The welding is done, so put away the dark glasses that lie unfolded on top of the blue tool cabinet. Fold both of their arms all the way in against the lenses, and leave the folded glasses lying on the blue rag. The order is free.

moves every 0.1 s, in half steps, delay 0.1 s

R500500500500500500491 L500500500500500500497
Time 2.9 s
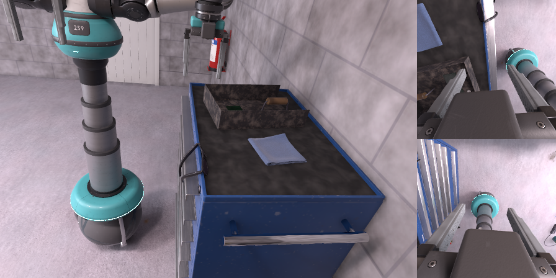C533 R412545404500600500401500489080e349497429 L503563426500600500401500490080e513517492

R510506500501500494500 L500506492500500498500
R527514502501502485477 L502514481501500496492
R546522502501504475500 L504528462501500494500
R560530503499504467478 L504542444500500490491
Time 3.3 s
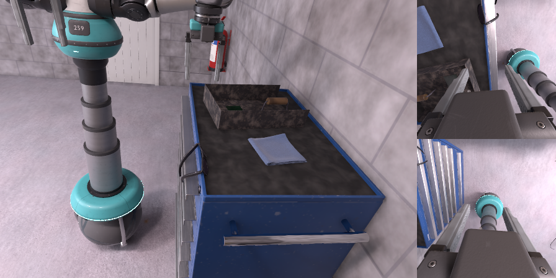C533 R416547405508600500401508490057e349498428 L504565423502600500401502490069e512516490

R566532501498504466500 L505552431501500487500
R566532501500504463478 L506556425503500485490e473498424
R568532503500504463500 L505558423501500485500e470512421
R568532503500504463478 L505558423501500485492e463516420
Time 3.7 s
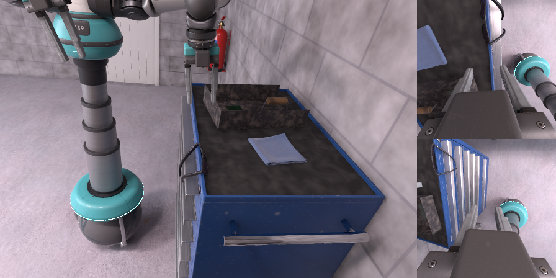C533 R430554405534594499406534493027e346506426 L505576408512599502401512490051e508514476

R568530503502506463500 L506556425499500486500e458514421
R566528503501506461484 L504552427499500486497
R558524503498504466500e492540492 L503542442499500488500
R546520502498502474500e497530495 L503528458500500492500
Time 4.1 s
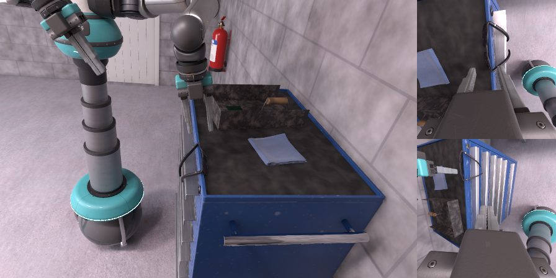C533 R445560406558581498419558497000e344516423 L506588392522598503403522490040e498518459

R530512504500502484500e499522496 L503516477499500496500
R513506503e500512498
R502500500500500498500e498500500
hold
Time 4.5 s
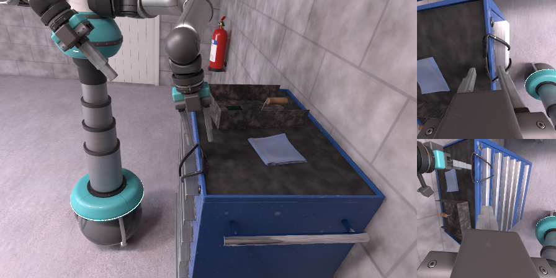C533 R450562406566575497425566498000e344520422 L506591388524597503404524490040e493520452

L500498500500500500497
R510504500501500494500 L502506500
R527512500501502485500 L506518501500500500494
R545522500501504475500 L508534500
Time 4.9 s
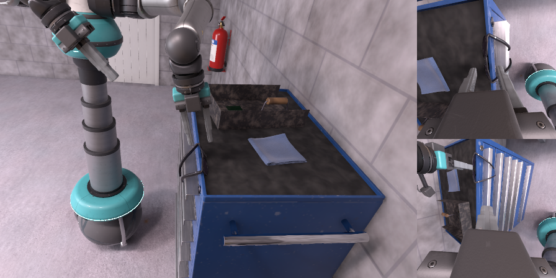C533 R452563406569572497428569498000e344521422 L506592388524597503404524490033e493520452

R560526501499504467500 L512544499500500500497
R558524503499504467500 L510544500
R546520502500504473500 L508534500
R527512502500502484500e510526500 L504520501
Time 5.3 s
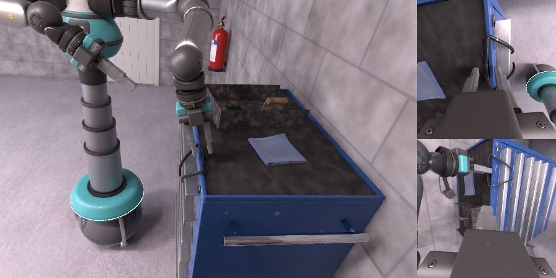C533 R464568407583556495444583500000e346531421 L509601388524597503404524490028e493525451

R510504500500500492500e502504500
R502500500e502498500 Le500500498
L500500500500500500494
hold
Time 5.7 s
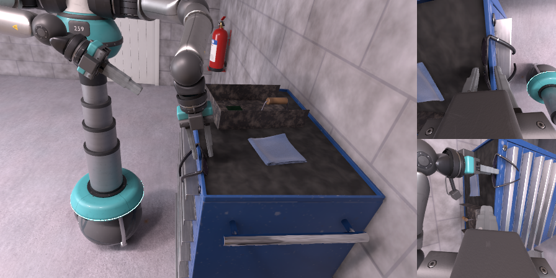C533 R466569407586551494449586500000e347534421 L509602388524597503404524490028e493527451

hold
hold
hold
hold
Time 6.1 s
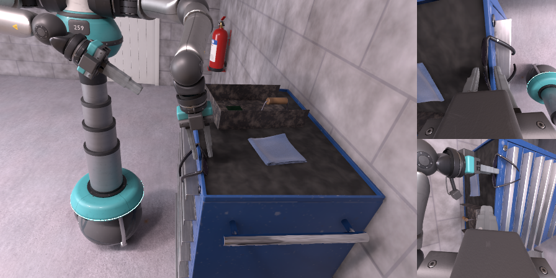C533 R466569407586551494449586500000e347534421 L509603388524597503404524490023e493526451

L500500500500500500494
hold
L500500500500500500494
hold
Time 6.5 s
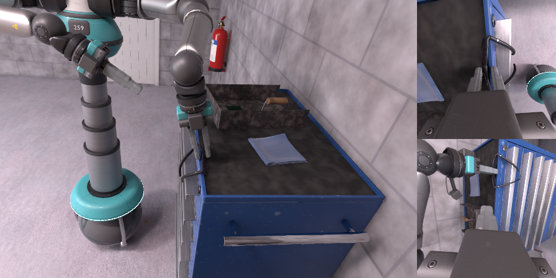C533 R466569407586551494449586500000e347534421 L509603388524597503404524490012e493526451

L500500500500500500497
hold
L498502500500500500497
hold
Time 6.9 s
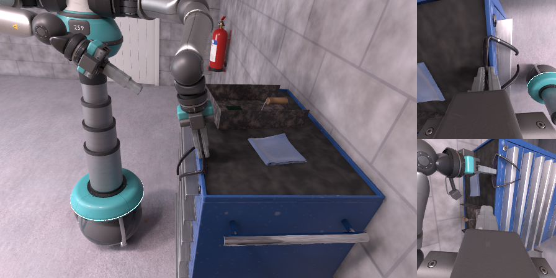C533 R466569407586551494449586500000e347534421 L509602388525597503404525490004e493526451

L498502500
hold
hold
L498486498500500502504
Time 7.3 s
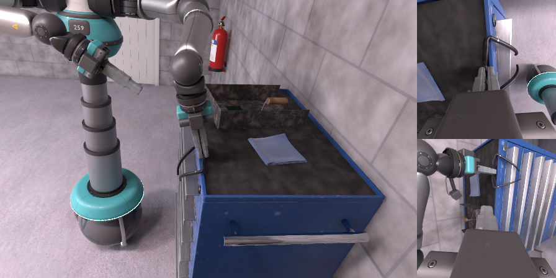C533 R466569407586551494449586500000e347534421 L509602388525597503404525490004e493526451

R502502500 L498468500499502504500
R512506499499502496500 L501444506500506508500
R529512500500502490500 L506430519501510512500
R548520502500502482500 L516436544501512514500e539468555
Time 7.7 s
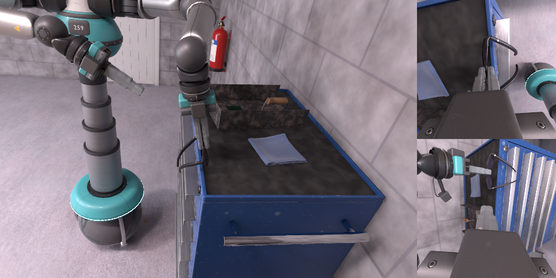C533 R468570407587549494451587500000e348535421 L509594389520598502402521493004e495523453

R564526502501502475500 L524450568501512514500e550472575
R576532501500504471500 L529458582502512516500
R582532498499504469500 L527462584502512516500
R581528496500504473500 L526466578501512514500
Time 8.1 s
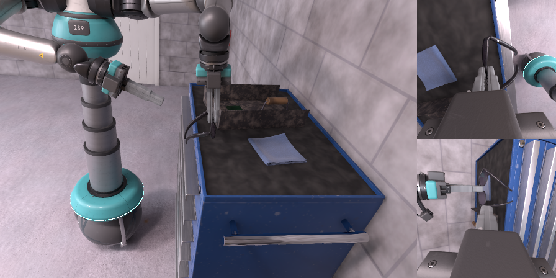C533 R482576407594532492468595502000e357547422 L514583404509600500400509502004e505518468

R576520493499504480500 L525470572501512512500
R560510493499502486500 L519476555500508510500
R539502491498502492500 L512484536502504508500
R517502492 L506492517
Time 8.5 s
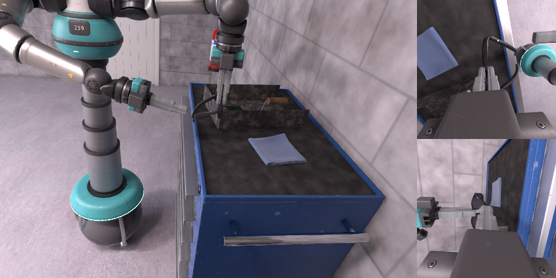C533 R497580406598518491482598501000e374548426 L519577418501600499400501509004e512520484

hold
hold
R500500500500500500500
hold
hold
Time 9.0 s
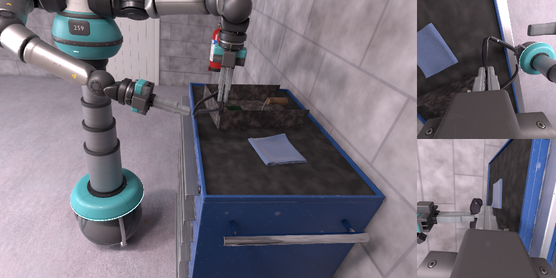C533 R498580406598518490482598502000e377547427 L519576419500600500400500510004e512521486

R518506498
R534510498
R547502516
R548492530
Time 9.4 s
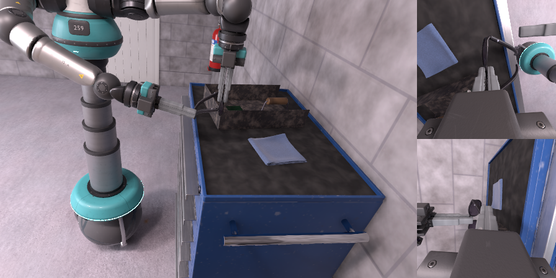C533 R503581406598518490482598502000e383545429 L519576419500600500400500510004e512521486

R545484535
R541480528
R533482517
R524488507
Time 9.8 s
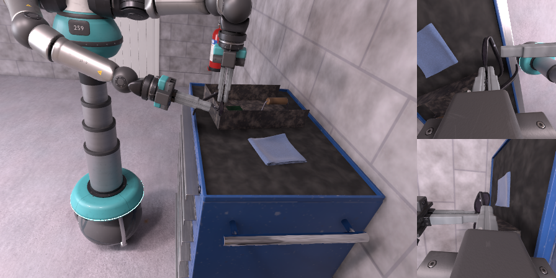C533 R513578413598518490482598502000e390547433 L519576419500600500400500510004e512521486

R513492501
R504496501
L496500501500502502500
hold
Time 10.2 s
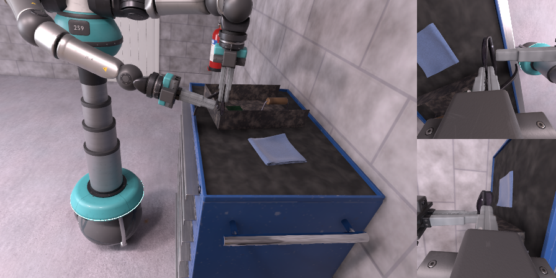C533 R515577413598518490482598502000e393546435 L520576419501600500400501509004e512521486

L496502501
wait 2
Re498510502
hold
Re498514502
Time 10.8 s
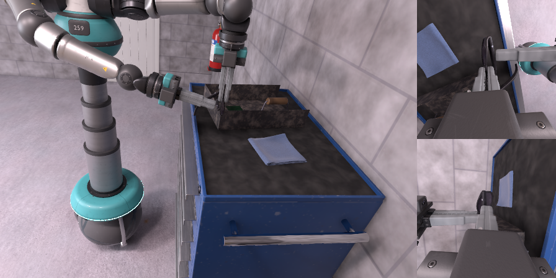C533 R515577413598518490482598502000e393547435 L520576419500600500400500510004e512521486

R495498503
R479496505
R466496524
R463498555e443598509
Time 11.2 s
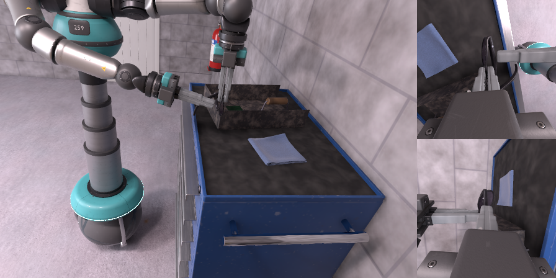C533 R513576414598518490482598502000e389551434 L519576419500600500401500510004e512521486

R469500581e456604531
R479500597e475598551
R489508589
R500520564
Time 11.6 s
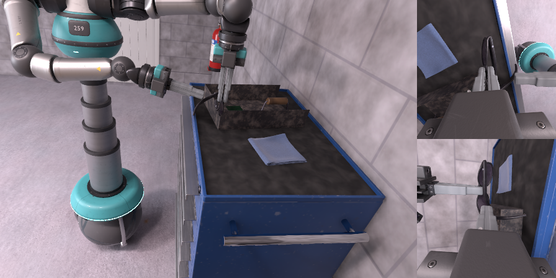C533 R506576430598518490482598502000e380572440 L519576419500600500401500510004e512521486

R512526528
R523518484
R529506455
R528490444
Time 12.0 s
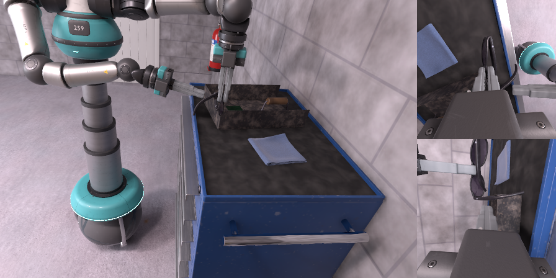C533 R508581436598518490482598502000e382578446 L519576419500600500401500510004e512521486

R529482455
R526480471
R521486485
hold
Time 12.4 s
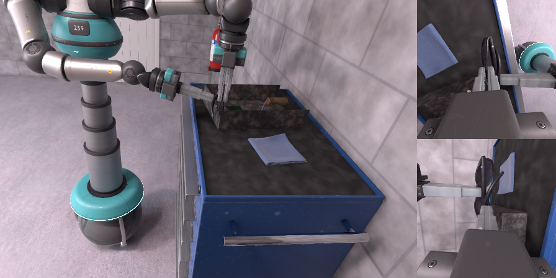C533 R514578427598518490482598502000e388566440 L519576419500600500401500510004e512521486

hold
hold
R482496502 L508504500501498494500
R462490503500500498521 L520510498501496487500
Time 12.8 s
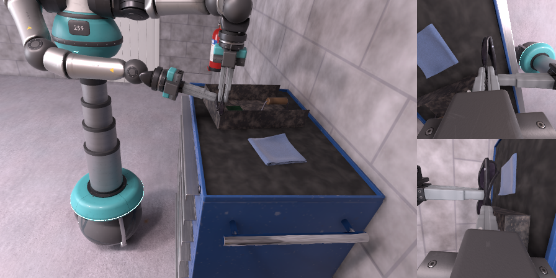C533 R516577426598518490482598502000e389565440 L519576419500600500401500510004e512521486

R433482505e432530483 L535518492503492479500
R414476509500500500540e416530480 L548524487504488470500
R406470509500500500540e412522481 L556528485503486467500
R410466510500500500540 L559528487502488465500
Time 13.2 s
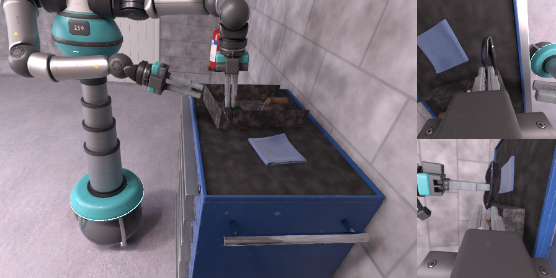C533 R502573427598517490483598502020e376571437 L527580418515599503401515504004e511521483

R428470508500500500540 L559528489504488464500
R452480507500500500540 L559526489502486465500
R478490503500500500533 L559526487502486465500e488518464
R494498501 L559526487504488464500
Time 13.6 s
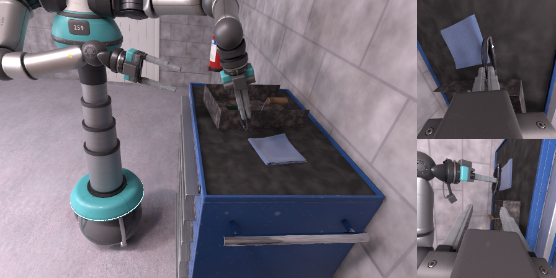C533 R487567429598517490483598502056e362573435 L540586415540591508409540495004e509521476

L559526487504488464500
L557524487502488465500
R500500500 L553528490502486465500e475538452
L549532491502488465500
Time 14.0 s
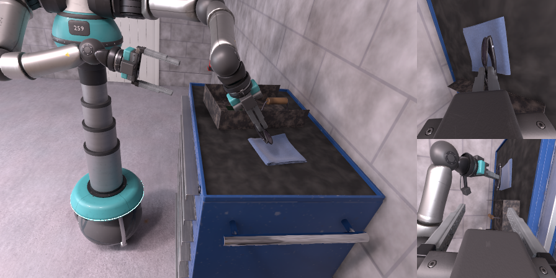C533 R486567429598517490483598502080e361573434 L552592412561577516423563488004e505526466

L539534493503490469500
L529532493502490475500
L516528496501494485500
L506522499501498494500
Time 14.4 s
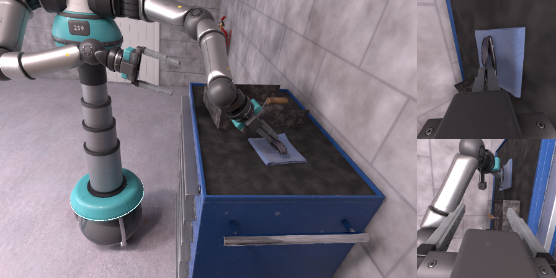C533 R486567429598517490483598502080e361573434 L561599411576561524441579484004e497537456

L502512502
L500504500
L500502498500500500500
L500500500
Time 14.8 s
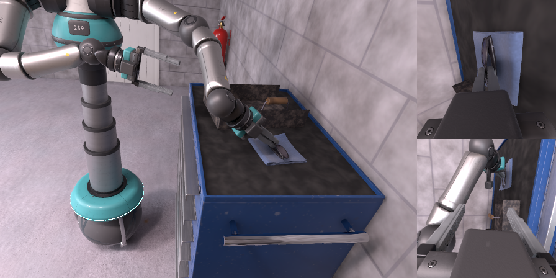C533 R486567429598517490483598502080e361573434 L562602410577559525444581483004e495540454

L500500500500500500510
L500498500500500500506
L498500500
hold
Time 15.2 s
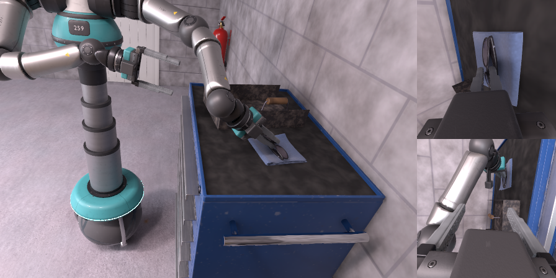C533 R486567429598517490483598502080e361573434 L562602410577558525444581483011e495540454

hold
L498500498
L491498498
L485492495
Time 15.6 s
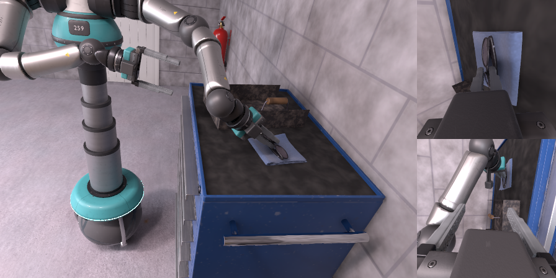C533 R486567429598517490483598502080e361573434 L562602410577558525444581483010e495540454

L478484493500500500503
L467472489
L460456487500500500532
L462430488
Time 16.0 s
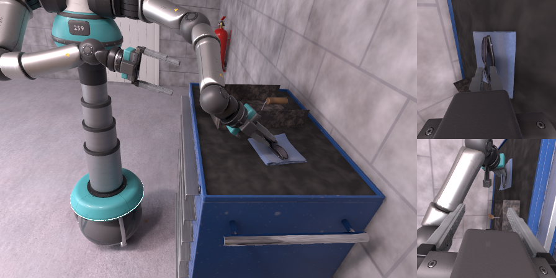C533 R486567429598517490483598502080e361573434 L557598409577559525444581483013e496537454

L467410489500500500540e508448506
L469406491500498500538e501446504
L472412492500498500540
L480432494
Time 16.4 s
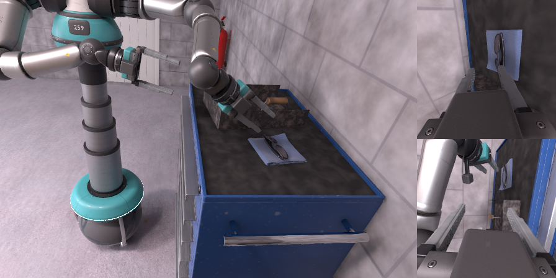C533 R486567429598517490483598502080e361573435 L549580406577559524444581483048e497526456

L487452497
L493476497
hold
hold
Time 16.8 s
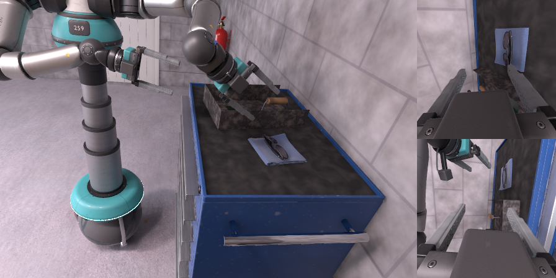C533 R486567429598517490483598502080e361573434 L546569405577559525444581483079e497521456

hold
hold
hold
hold
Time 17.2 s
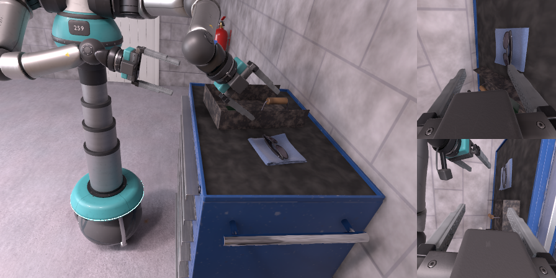C533 R486567429598517490483598502080e361573434 L546569405577559525444581483079e497521456

hold
hold
hold
hold
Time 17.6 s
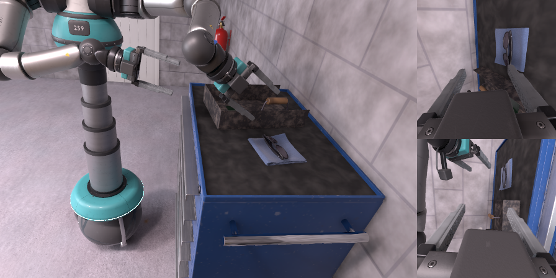C533 R486567429598517490483598502080e361573434 L546569405577559525444581483079e497521456

done
